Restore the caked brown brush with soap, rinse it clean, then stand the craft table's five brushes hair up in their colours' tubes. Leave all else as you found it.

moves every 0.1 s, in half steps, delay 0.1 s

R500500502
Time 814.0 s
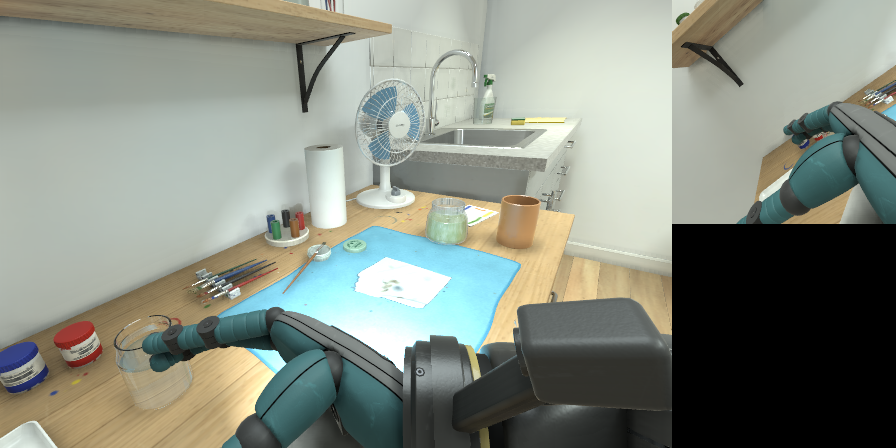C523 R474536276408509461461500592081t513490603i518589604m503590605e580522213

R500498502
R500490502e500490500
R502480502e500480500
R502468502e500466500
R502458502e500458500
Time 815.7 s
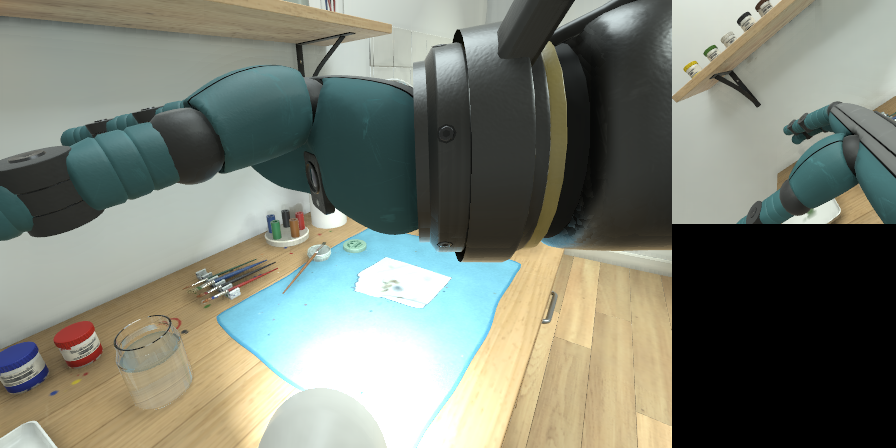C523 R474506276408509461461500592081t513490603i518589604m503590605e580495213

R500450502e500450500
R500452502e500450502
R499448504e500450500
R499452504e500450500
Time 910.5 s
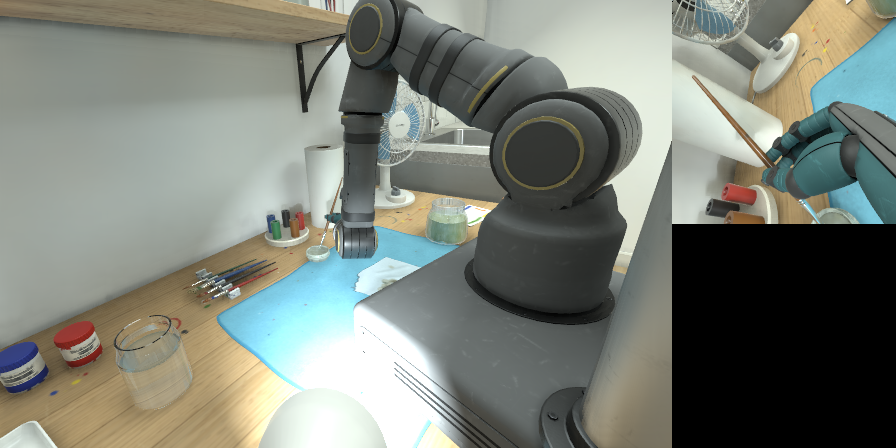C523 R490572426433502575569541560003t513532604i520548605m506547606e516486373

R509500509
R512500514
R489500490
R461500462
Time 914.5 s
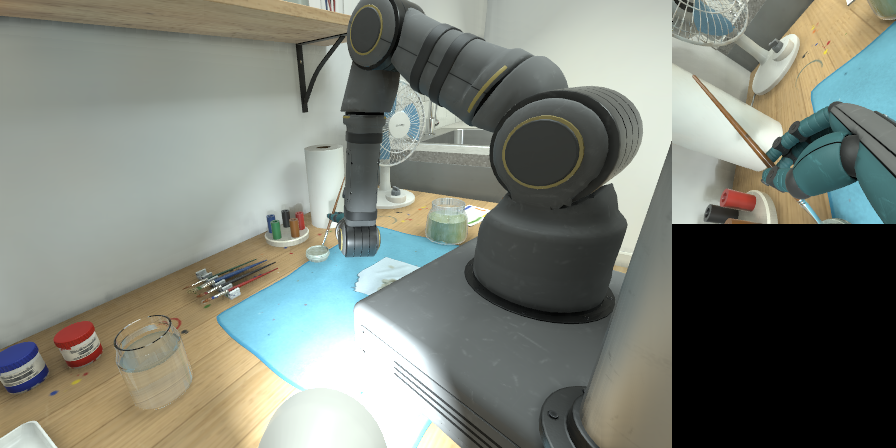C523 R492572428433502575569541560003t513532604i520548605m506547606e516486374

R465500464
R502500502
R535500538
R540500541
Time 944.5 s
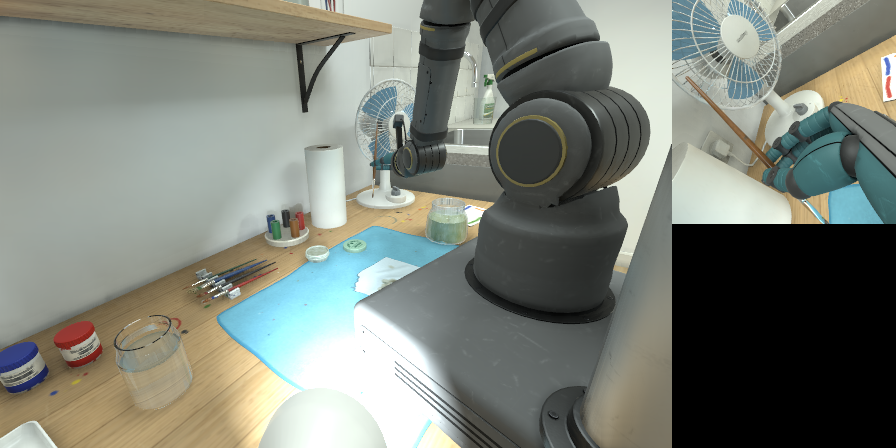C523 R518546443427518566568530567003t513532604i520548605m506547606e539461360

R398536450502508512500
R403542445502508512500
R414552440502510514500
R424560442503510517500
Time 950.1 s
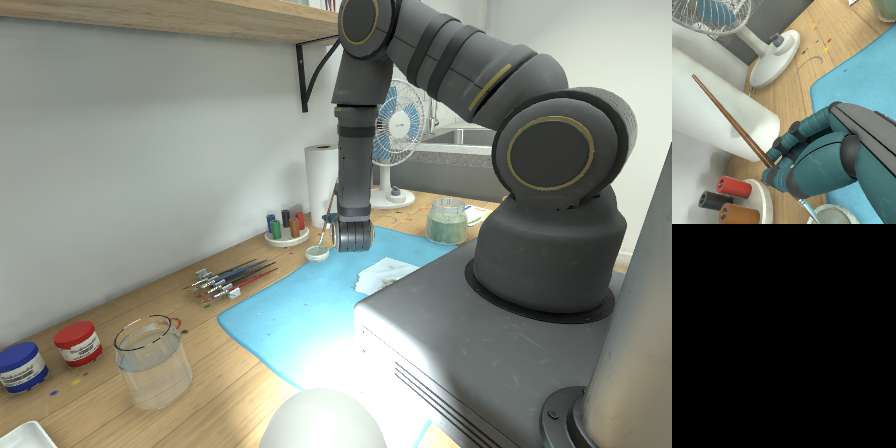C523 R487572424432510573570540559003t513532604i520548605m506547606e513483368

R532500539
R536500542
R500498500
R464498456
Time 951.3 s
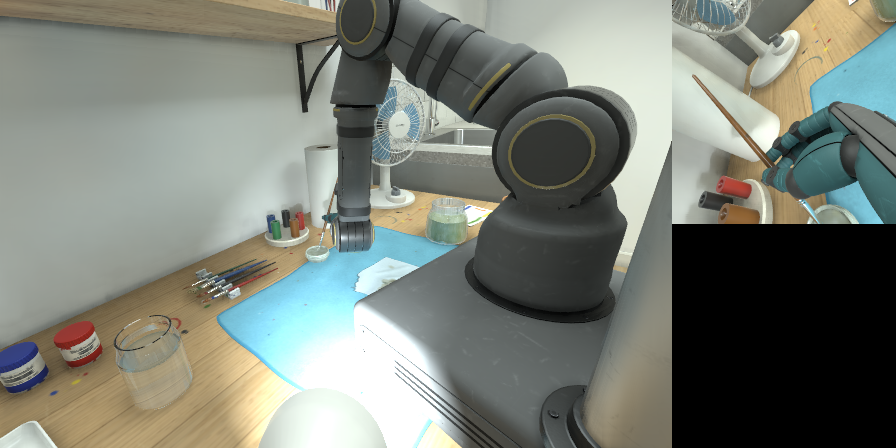C523 R488572425432510573570540559003t513532604i520548605m506547606e512483368

R532500541
R536500544
R500500500
R466498456
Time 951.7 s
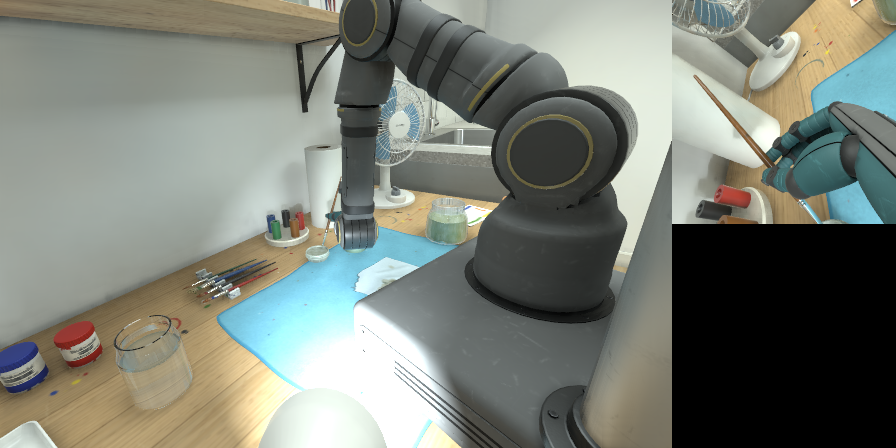C523 R491572429433509573570540559003t513532604i520548605m506547606e513483369

R469498463
R502500502
R532500539
R536500542
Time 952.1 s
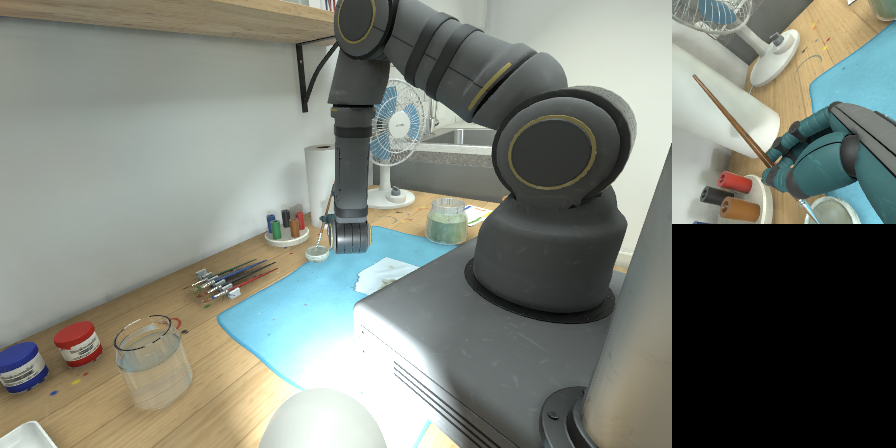C523 R489572427433510573570540559003t513532604i520548605m506547606e513483368

R500500500
R464500458
R469500463
R502500502
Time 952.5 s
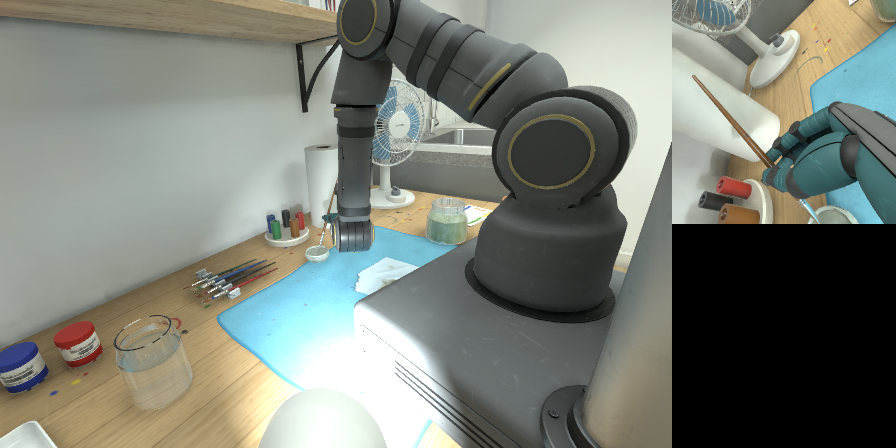C523 R487572424432510573570540559003t513532604i520548605m506547606e512483367

R534500540
R536500544
R500500498
R464498456
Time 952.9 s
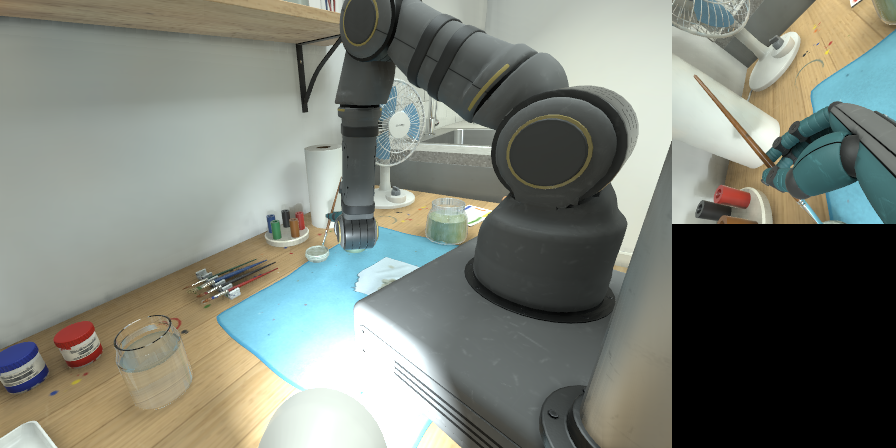C523 R491572429433509573570540559003t513532604i520548605m506547606e514483369

R469498463
R502500502
R532500539
R536500544
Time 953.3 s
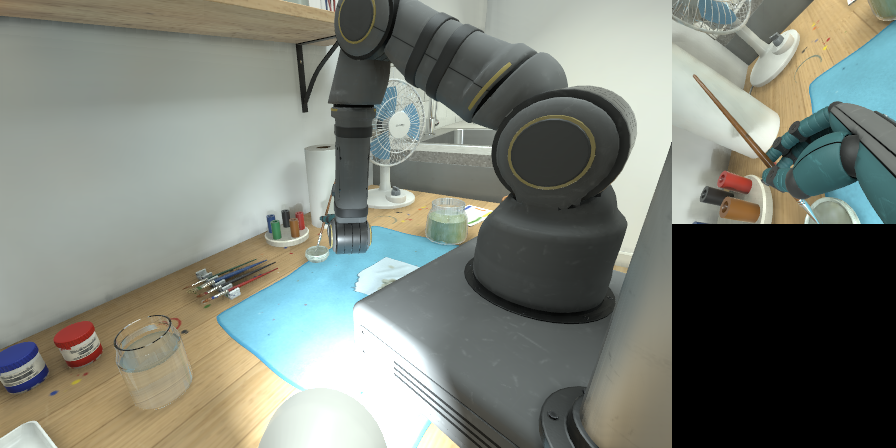C523 R489572427433509573570540559003t513532604i520548605m506547606e513483369

R500500500
R464498458
R470500461
R502500502
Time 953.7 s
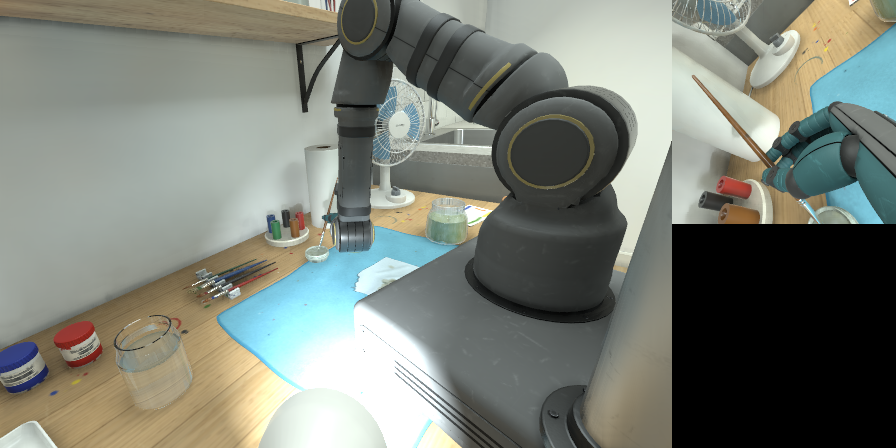C523 R487572424432510573570540559003t513532604i520548605m506547606e512483367

R534500540
R536500544e512500512
R500500500
R464500456
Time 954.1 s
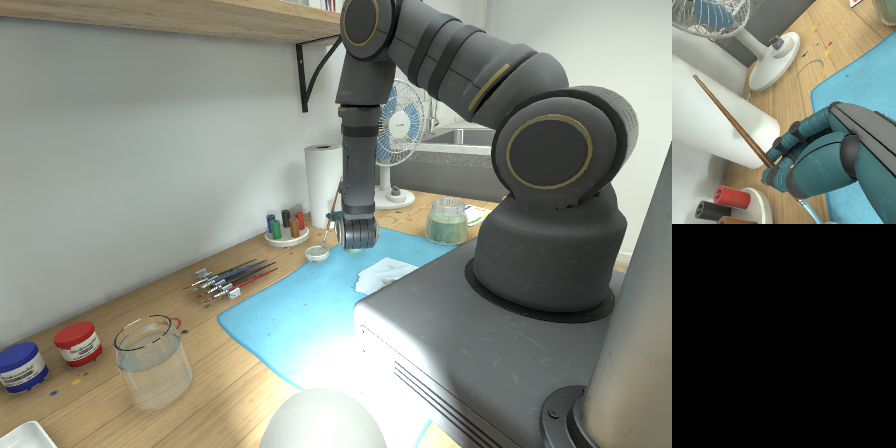C523 R491572429433509573570540559003t513532604i520548605m506547606e513483369

R469500463
R502498502
R532500539
R536500544
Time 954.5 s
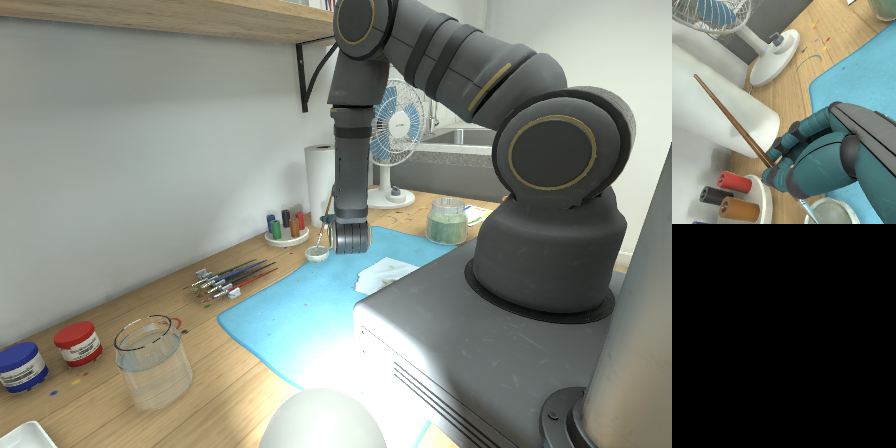C523 R489572427433509573570540559003t513532604i520548605m506547606e513483368

R504500503
R469498463
R471498463
R496500497
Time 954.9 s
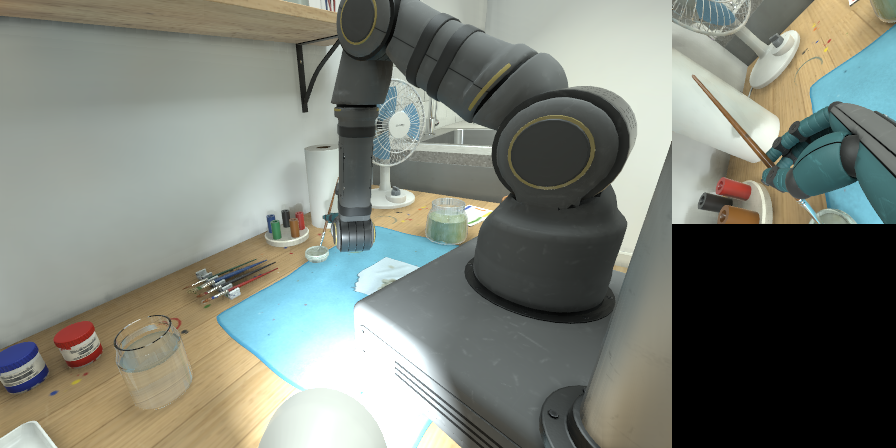C523 R488572425432510573570540559003t513532604i520548605m506547606e513483368

R515500519
hold
hold
R500500500
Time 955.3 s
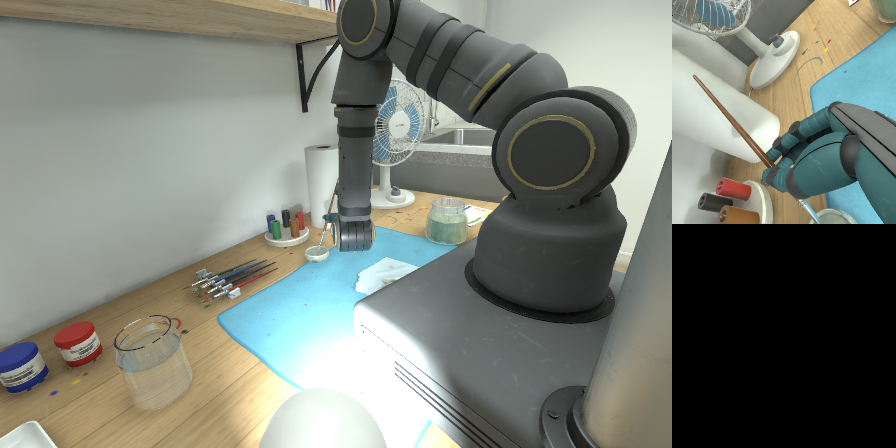C523 R489572427433510573570540559003t513532604i520548605m506547606e513483368

hold
R502500502
R512500512504500503500
R518500517505502505500
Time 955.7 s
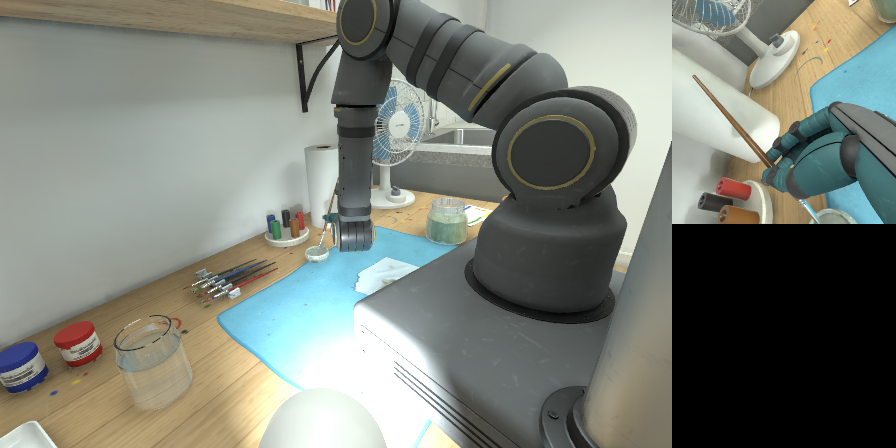C523 R490572427433509573570540559003t513532604i520548605m506547606e513483368

R495500491
R468500461
R476500470
R507502505
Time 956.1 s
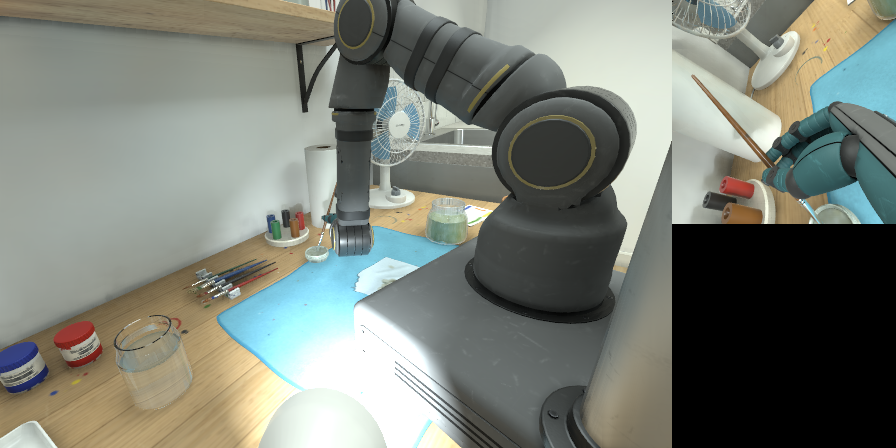C523 R487572423433506574570540560003t513532604i520548605m506547606e511484367

R536500540
R538500542
R500500500
R464500458
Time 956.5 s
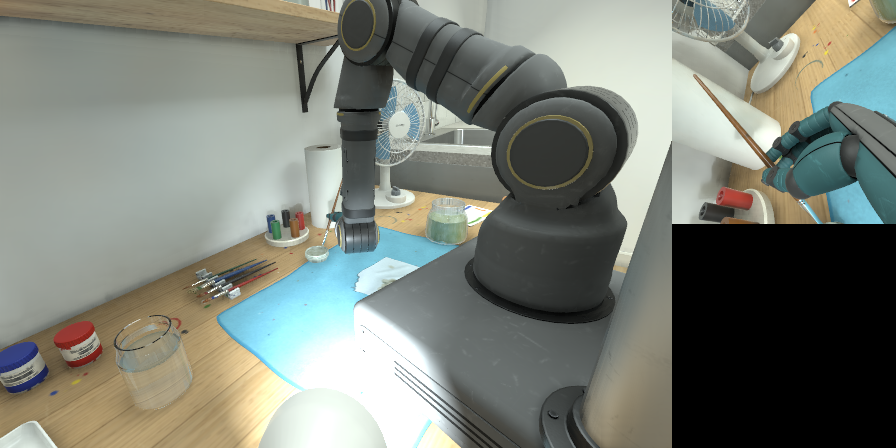C523 R492572429433506574570540560003t513532604i520548605m506547606e513484370

R467500463
R502500502
R534500540
R538500542
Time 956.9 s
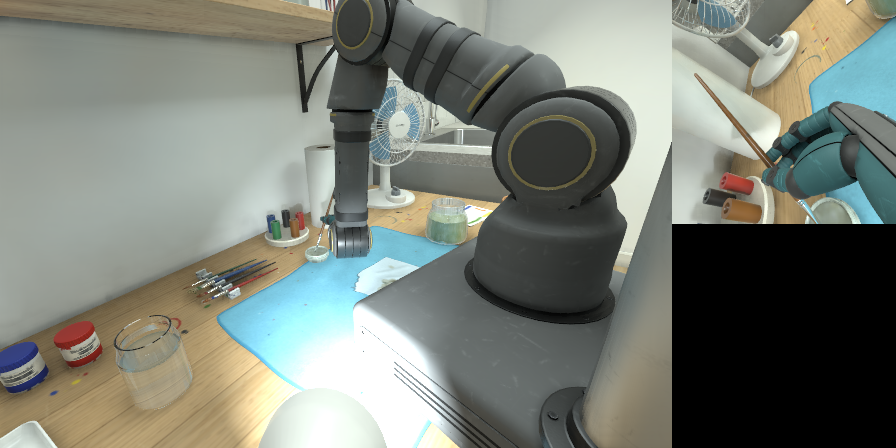C523 R489572425433506574570540560003t513532604i520548605m506547606e511484368

R500500500
R462498458
R467498465
R502500502e497500495
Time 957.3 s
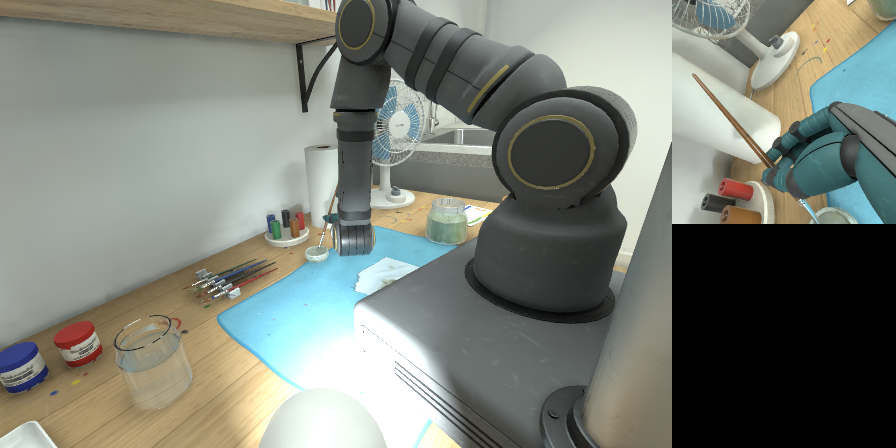C523 R487572424433506574570540560003t513532604i520548605m506547606e511484368

R534500540
R538500542
R500500500
R462500458
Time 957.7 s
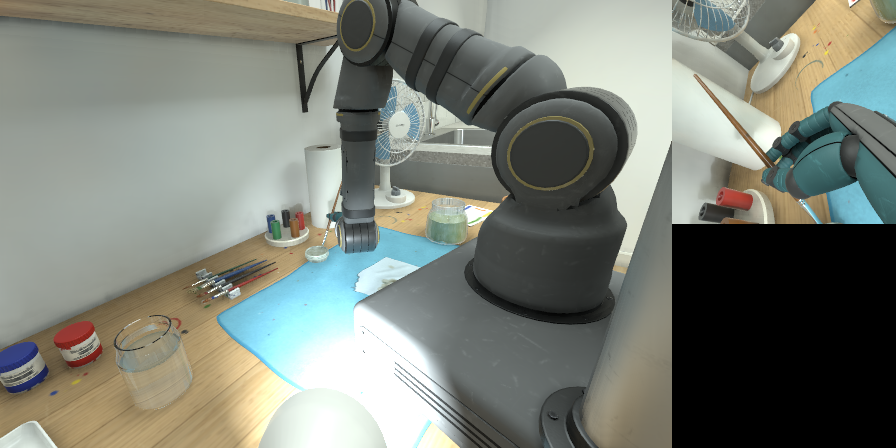C523 R492572429433506574570540560003t513532604i520548605m506547606e513484369

R467500463
R502500502
R535498538
R538500542
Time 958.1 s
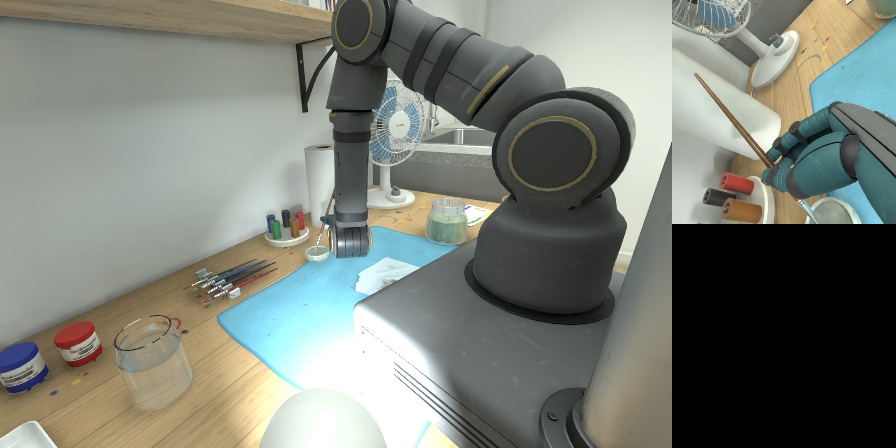C523 R490572427433506574570540560003t513532604i520548605m506547606e512484368

R500500500
R464500458
R467498463
R502500502
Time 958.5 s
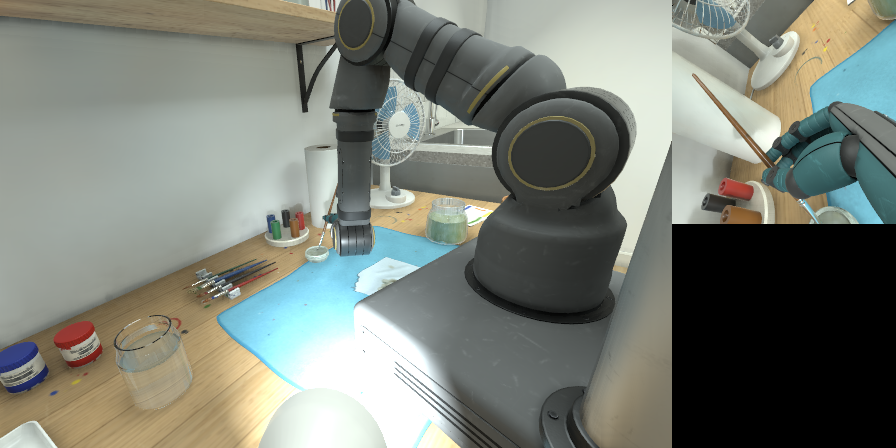C523 R487572423433506574570540560003t513532604i520548605m506547606e511484367

R534500540
R538500542
R500500498
R464498458
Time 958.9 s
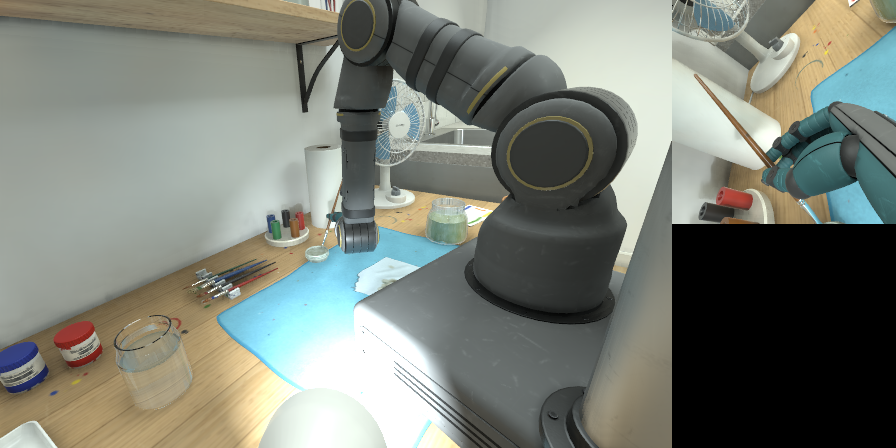C523 R492572429433506574570540559003t513532604i520548605m506547606e513484370

R467500465
R502500502
R534500540
R538500542
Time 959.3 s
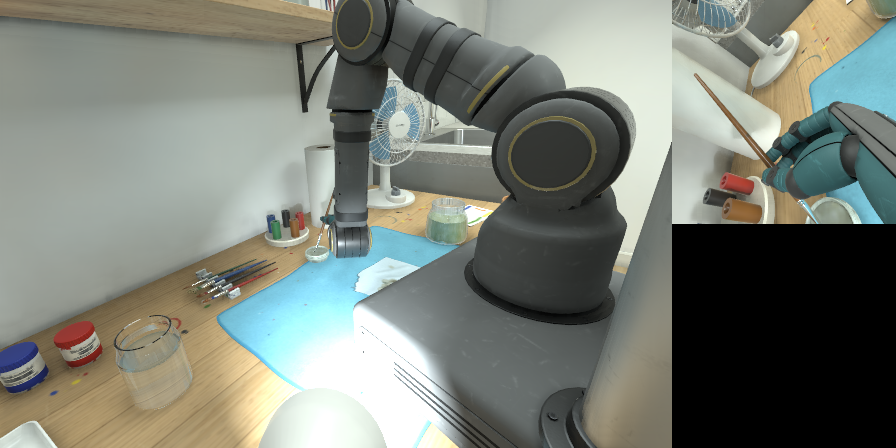C523 R490572427433506574570540560003t513532604i520548605m506547606e512484369

R500500500
R464500458
R467498463
R502500502
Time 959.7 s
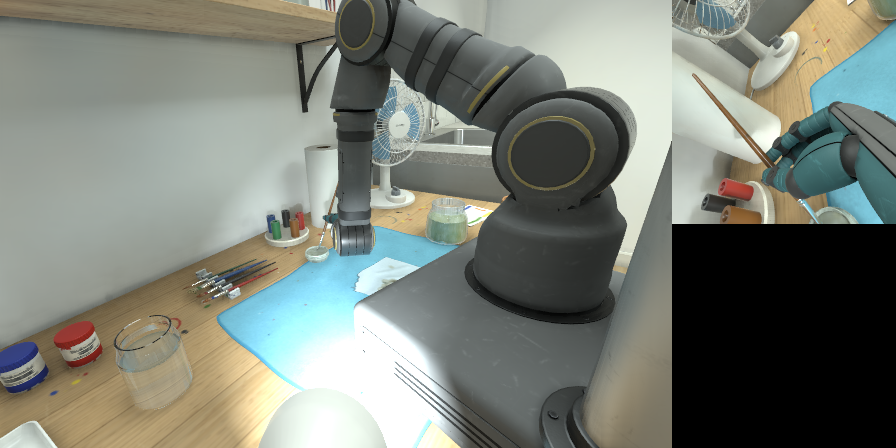C523 R487572424433506574570540560003t513532604i520548605m506547606e511484368

R535500538e510500512
R538500542e510500512
R500500498
R462498458
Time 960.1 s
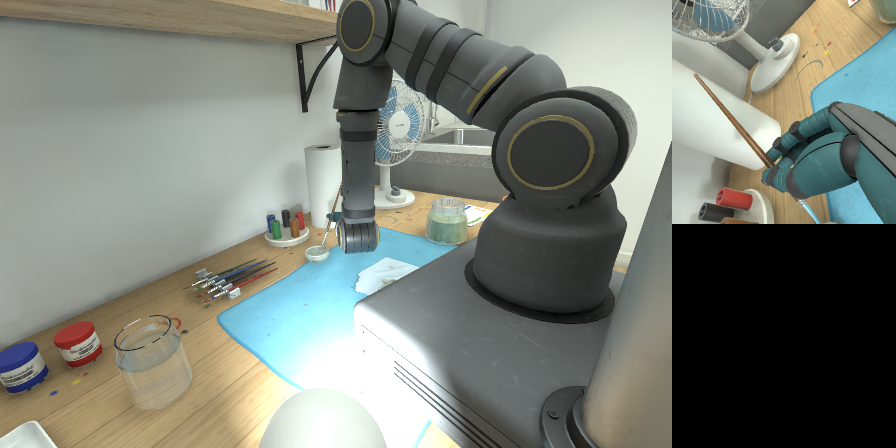C523 R492572429433506574570540560003t513532604i520548605m506547606e512484369

R467500465
R502500502
R534500540
R538500542
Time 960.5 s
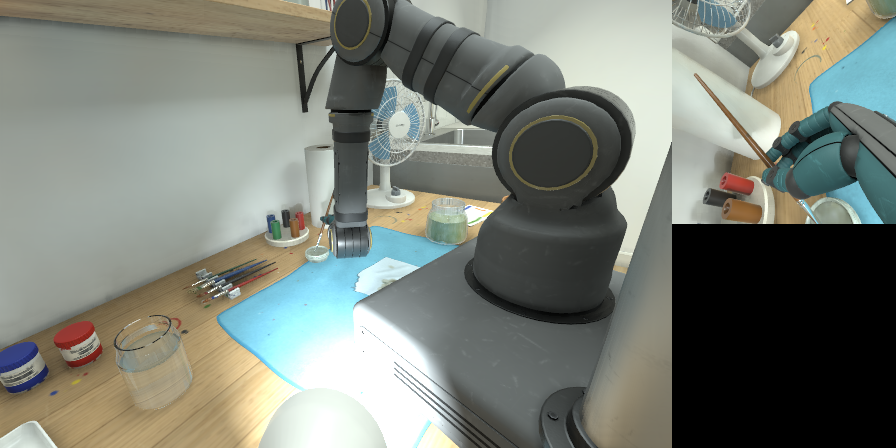C523 R490572426433506574570540560003t513532604i520548605m506547606e511484368

R500498500
R462498458
R467498463
R504500503
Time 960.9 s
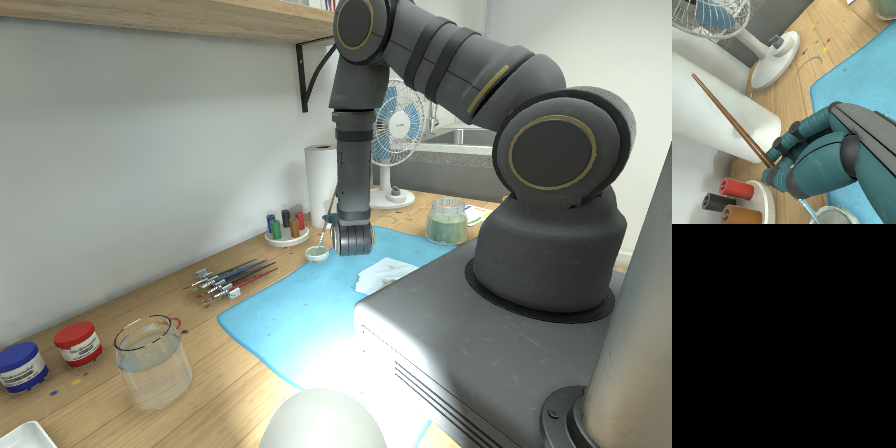C523 R487572424433506574570540560003t513532604i520548605m506547606e511484367

R535500538
R538500542
R504500503
R467500463
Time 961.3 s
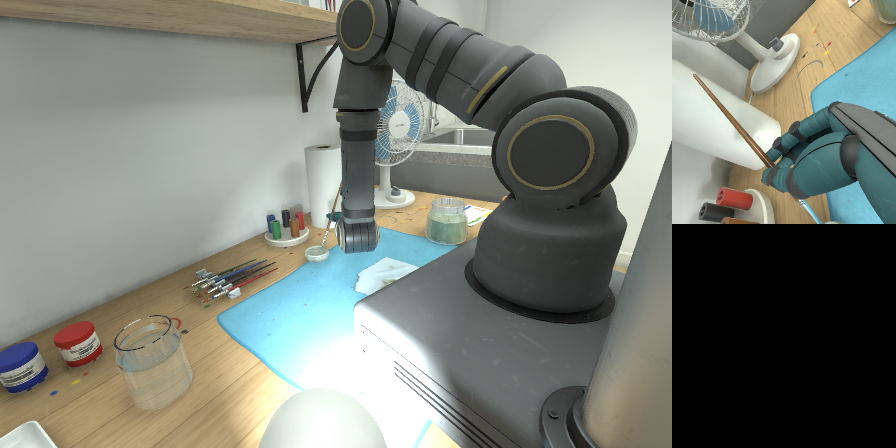C523 R492572429433506574570540560003t513532604i520548605m506547606e512484369

R469500467
R496500497
R515500519
hold
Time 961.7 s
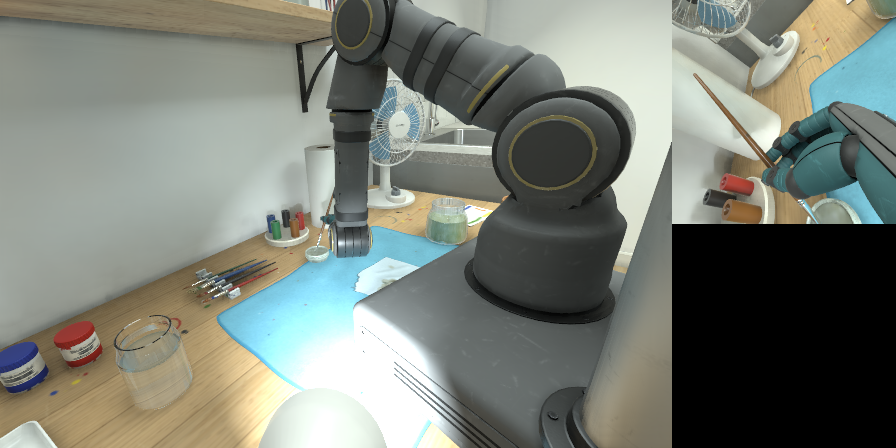C523 R489572426433506574570540560003t513532604i520548605m506547606e511484368

hold
hold
R512500514
R517500519
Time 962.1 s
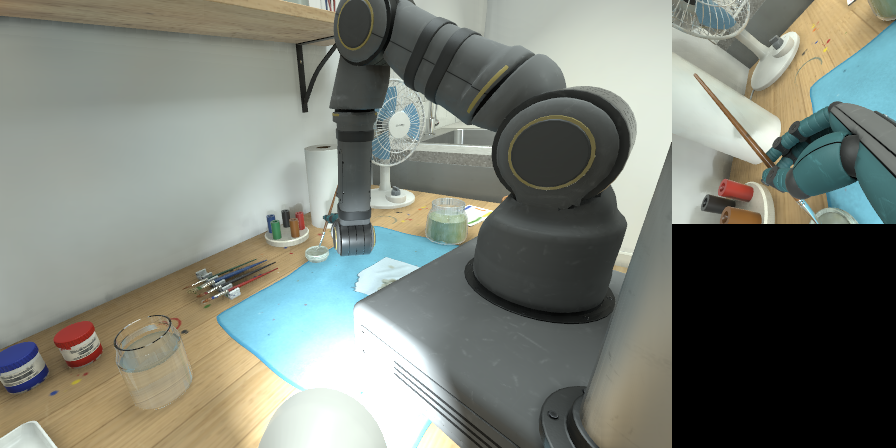C523 R490572427433506574570540560003t513532604i520548605m506547606e512484369

R495498493
R465498462
R474498472
R505500507
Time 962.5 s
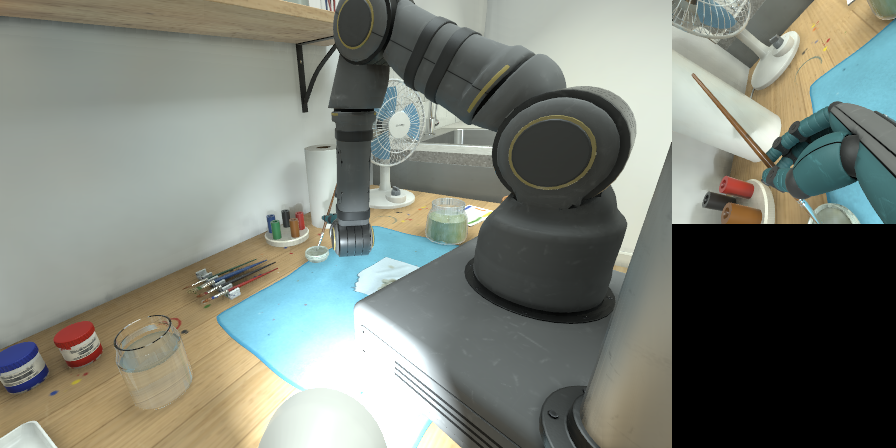C523 R487572423433506574570540560003t513532604i520548605m506547606e511484367

R536500540
R538500542
R500500500
R464500458
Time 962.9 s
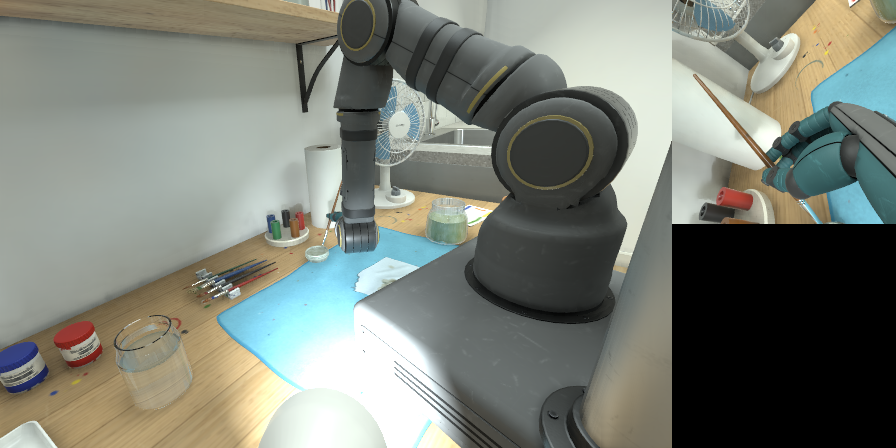C523 R492572429433506574570540559003t513532604i520548605m506547606e513484370

R467500463
R502500502
R534500540
R538500542
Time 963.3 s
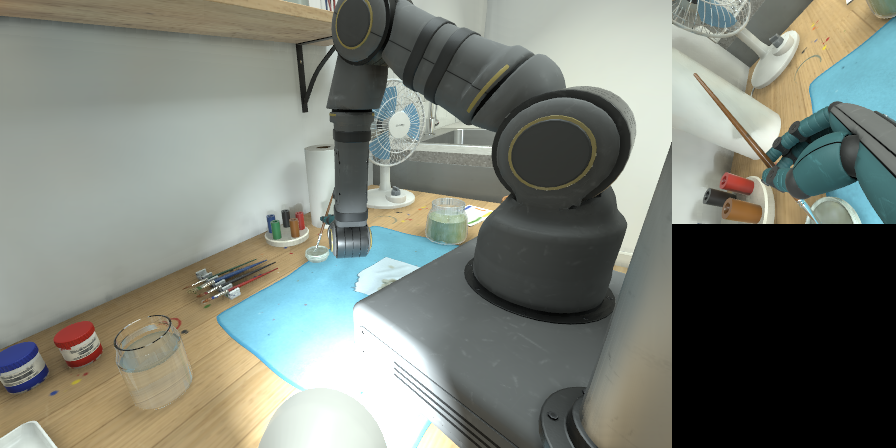C523 R490572427433506574570540560003t513532604i520548605m506547606e512484369

R500500500e495498493
R464498458
R467498463
R502500502
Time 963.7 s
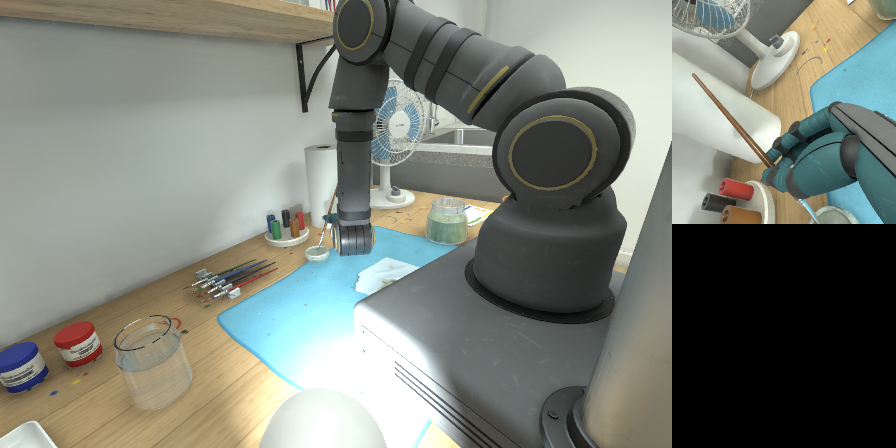C523 R487572424433506574570540560003t513532604i520548605m506547606e510484367

R534500540
R538500542
R500500500
R462500458
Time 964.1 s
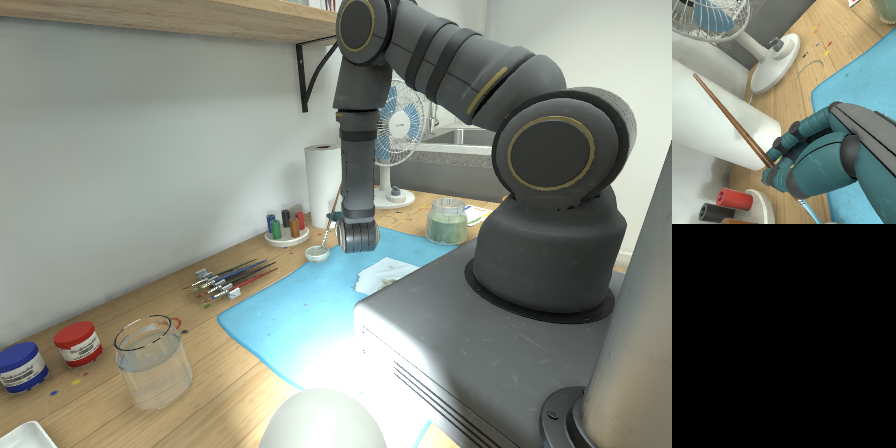C523 R492572429433506574570540560003t513532604i520548605m506547606e512484369

R467500463
R504500503
R535500538
R538500542
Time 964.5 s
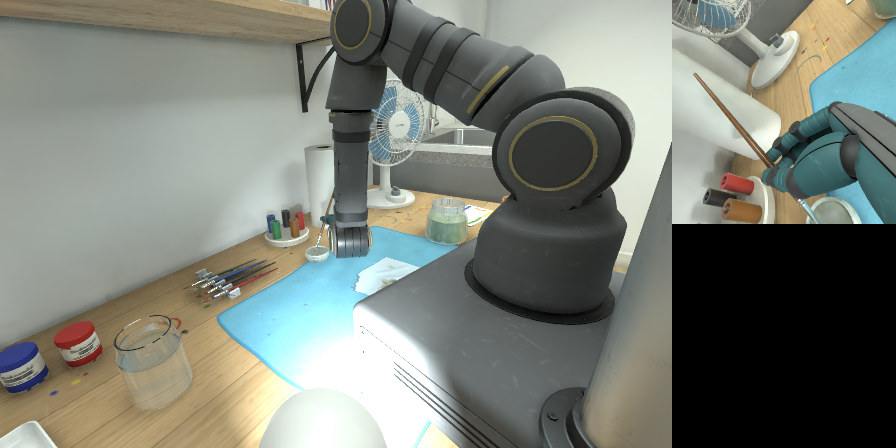C523 R490572427433506574570540560003t513532604i520548605m506547606e512484368

R500498500
R462498458
R467500463
R502500502
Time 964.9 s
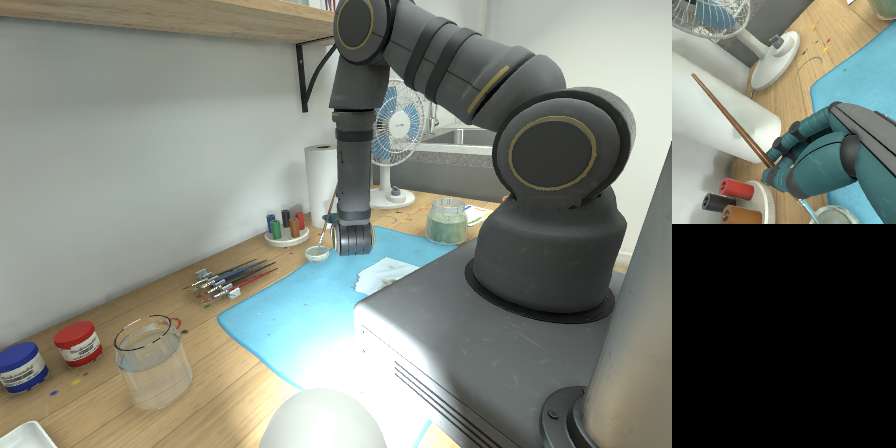C523 R487572424433506574570540560003t513532604i520548605m506547606e511484367

R534500540
R538500542
R502500500
R464500458
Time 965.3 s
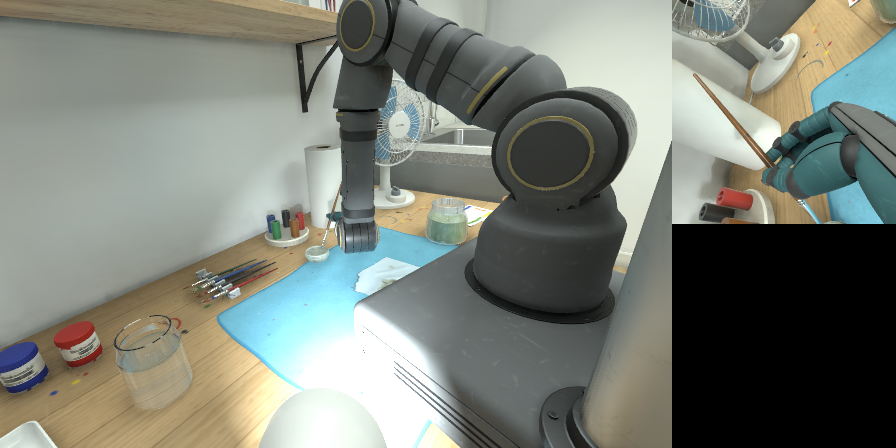C523 R492572429433506574570540560003t513532604i520548605m506547606e512484369

R467498465
R502500502
R535500538
R538500542
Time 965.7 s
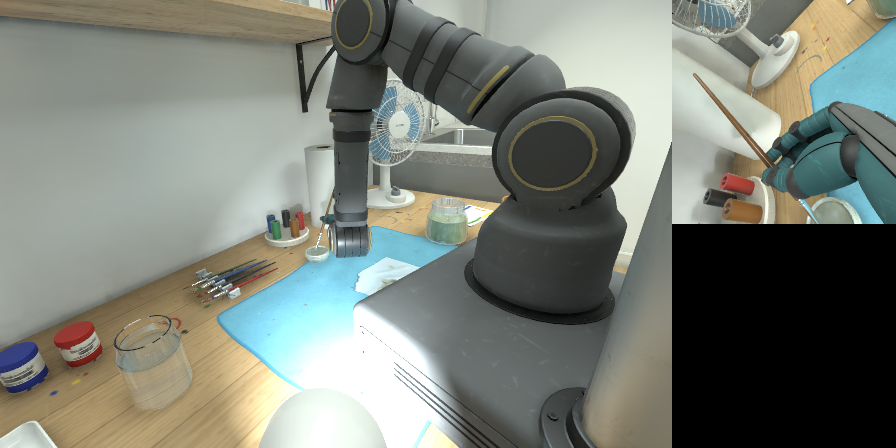C523 R490572427433506574570540560003t513532604i520548605m506547606e512484368

R500500500
R462498458
R467500463
R502500502
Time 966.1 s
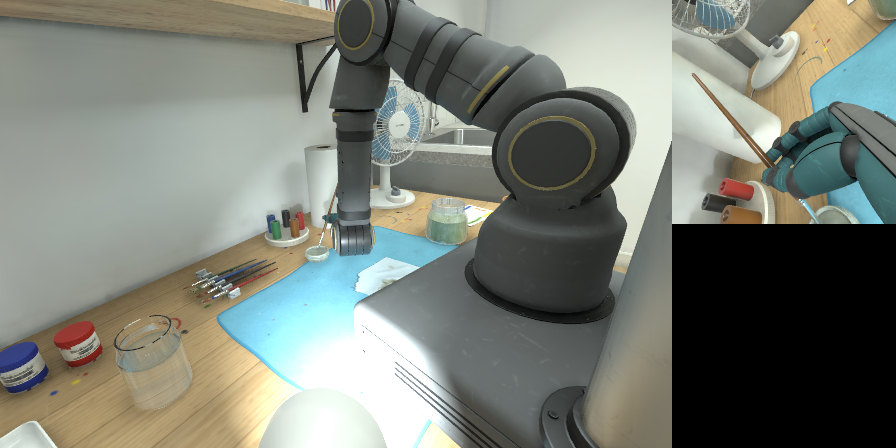C523 R487572424433506574570540560003t513532604i520548605m506547606e511484367

R534500540
R538500542
R500500500e495498493
R464498458
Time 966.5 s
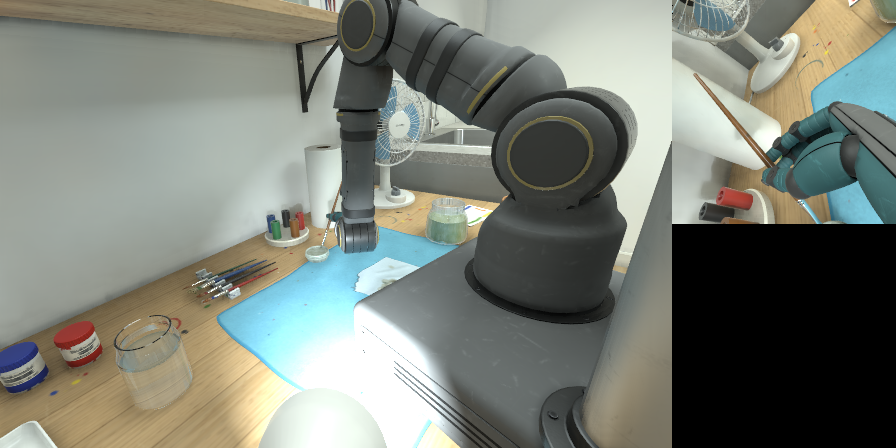C523 R492572429433506574570540559003t513532604i520548605m506547606e513484369

R467498463
R504500503
R534500540
R538500542
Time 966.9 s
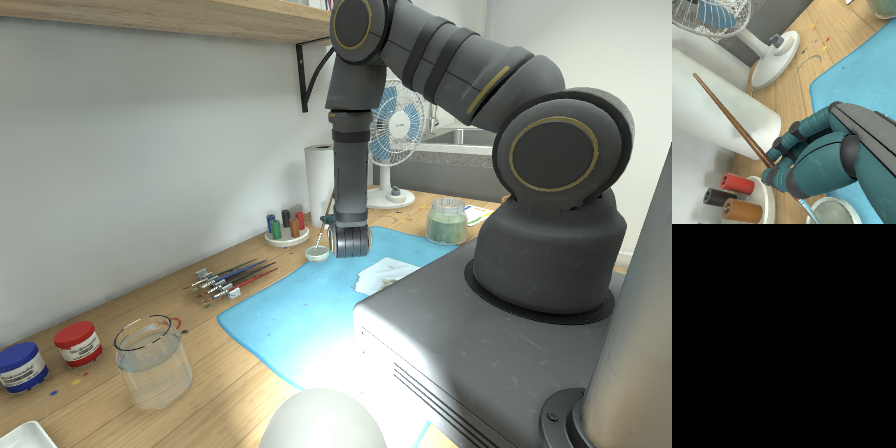C523 R490572427433506574570540560003t513532604i520548605m506547606e511484368

R500500500
R464500458
R467500463
R502500502
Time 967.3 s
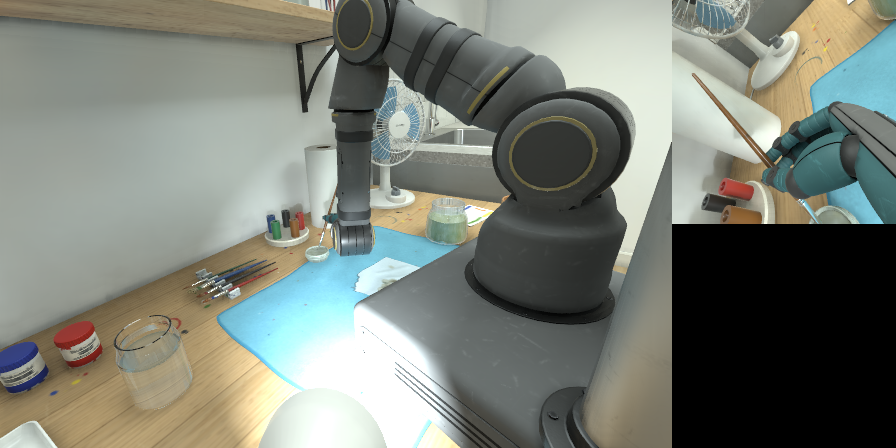C523 R487572424433506574570540560003t513532604i520548605m506547606e510484367

R535500538
R538500542
R504498503
R467498463
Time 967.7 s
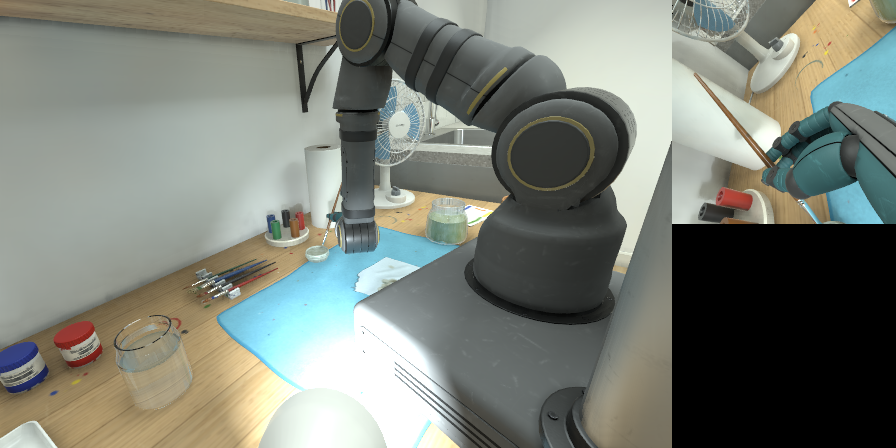C523 R492572429433506574570540559003t513532604i520548605m506547606e512484369

R469500467
R496500497
R514500516
R512500514
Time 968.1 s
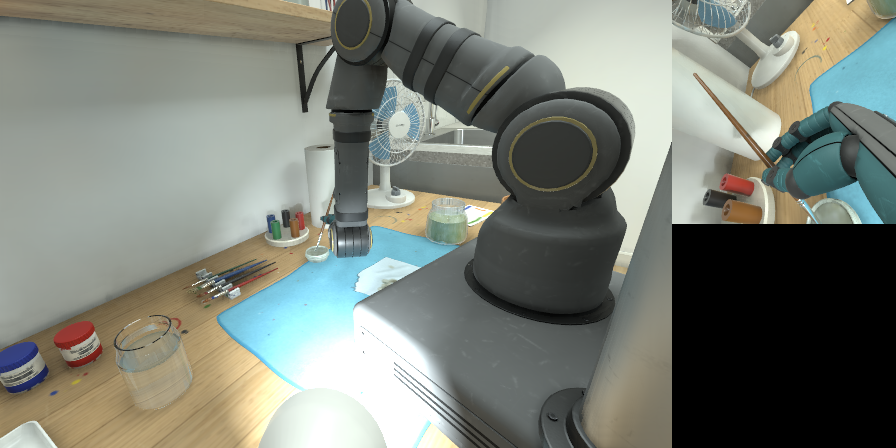C523 R489572425433506574570540559003t513532604i520548605m506547606e511484367

hold
hold
hold
R512498514498500498500
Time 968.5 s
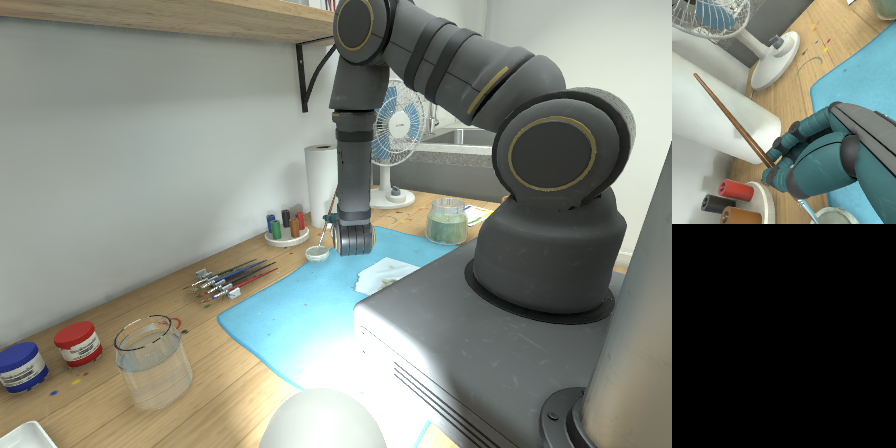C523 R489572426433506574570540560003t513532604i520548605m506547606e511484368

R515498521
R495498495
R466500460498498500500
R474500470
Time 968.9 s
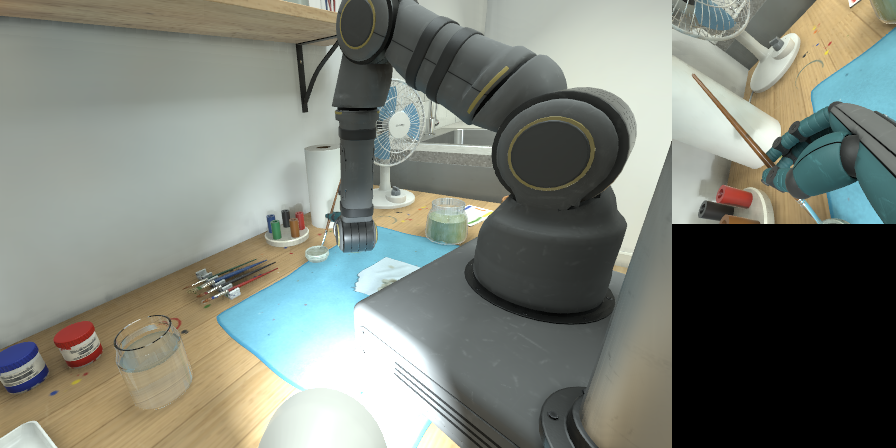C523 R489572426433508574570540559003t513532604i520548605m506547606e511484367

R507500507
R534500542
R536500542
R500500500
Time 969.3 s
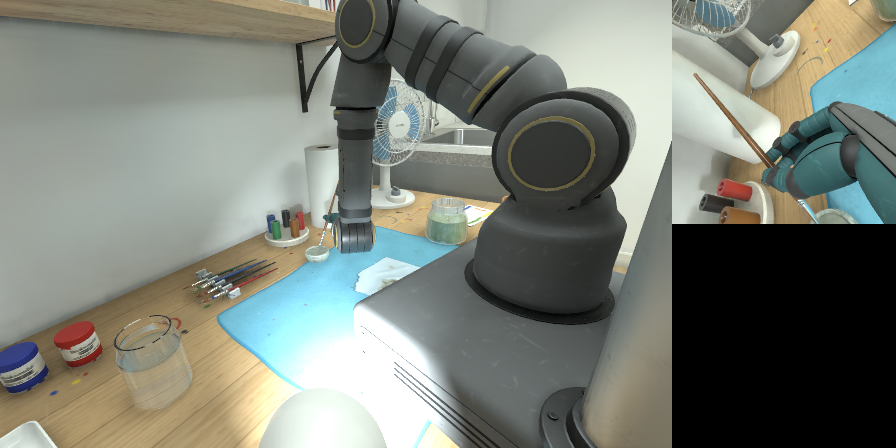C523 R491572429433508573570540560003t513532604i520548605m506547606e513484369

R464498456
R469498463
R502500502
R532500539
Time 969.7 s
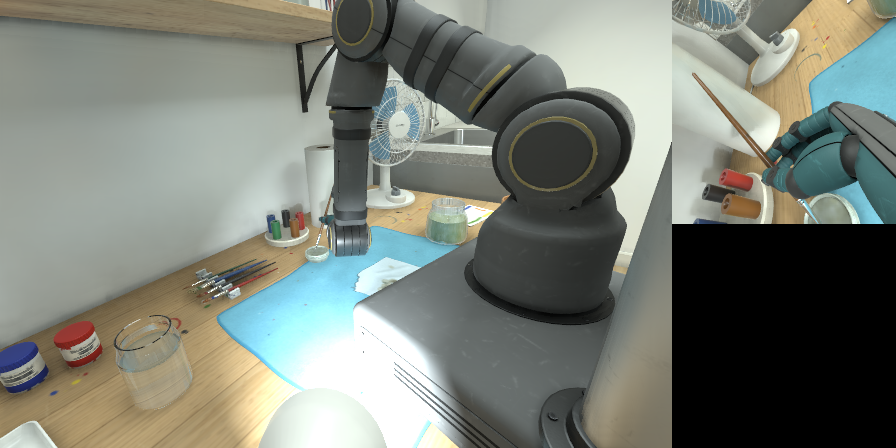C523 R488572424433508573570540560003t513532604i520548605m506547606e511483367

R536500544
R500500500
R464500458e477500476
R469500463
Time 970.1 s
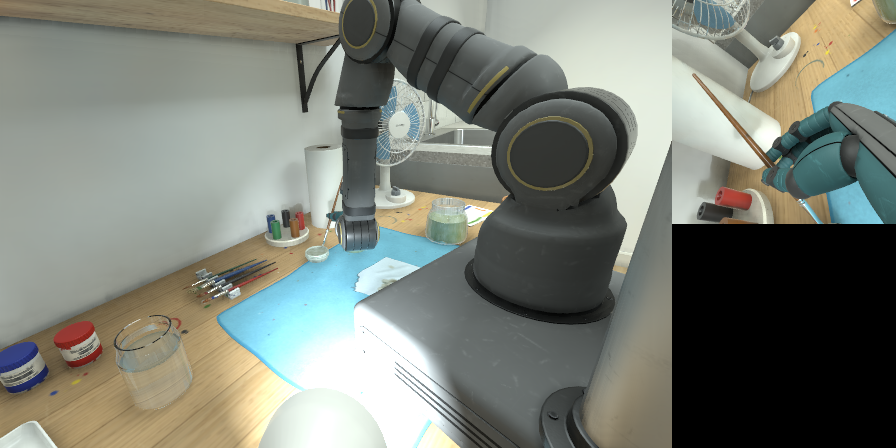C523 R490572428432508573570540560003t513532604i520548605m506547606e513483369

R502500502
R534500540
R538500542
R500498498
